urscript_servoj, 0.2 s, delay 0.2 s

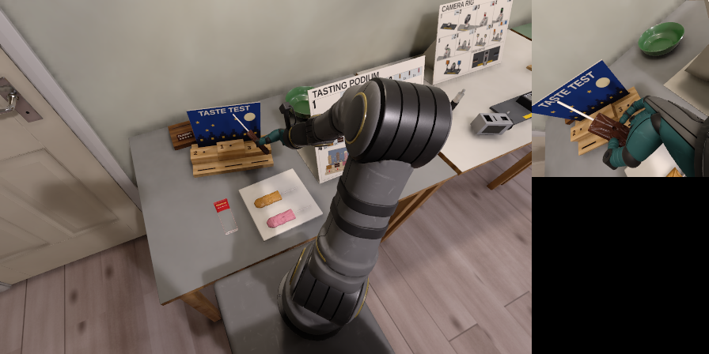R joints 49 20 23 125 75 32 -14, 484 -44 159, 33 85 -40, 60 -52 -61, 17, tips 14 18 91, 15 58 92, 5 38 53. Torso joints 541. Base. Head -23 55. Camera 5 131 722, 52 -22 -82, -39 -92 0
servoj([0.8585, 0.3416, 0.4059, 2.1875, 1.3048, 0.5670, -0.2475])
rq_move(200)
set_thumb([0.014, 0.018, 0.091])
set_index([0.015, 0.058, 0.092])
set_middle([0.005, 0.038, 0.053])
set_torso([0.541])
set_base([0.000, 0.000, 0.0000])
set_head([-0.3978, 0.9679])

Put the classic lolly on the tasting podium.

servoj([0.8278, 0.2434, 0.4118, 2.2601, 1.3961, 0.6273, 0.3155])
rq_move(248)
set_thumb([0.014, 0.023, 0.089])
set_index([0.015, 0.051, 0.089])
set_head([-0.3955, 0.9650])
